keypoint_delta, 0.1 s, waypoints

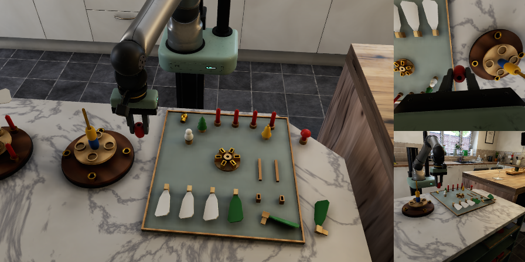R -152 667 654, 0 100 0, -100 0 5, 27. Base. Camera 1699, 0 72 70, 100 0 0

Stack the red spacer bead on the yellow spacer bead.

R439463516473500498526500503 B500500500
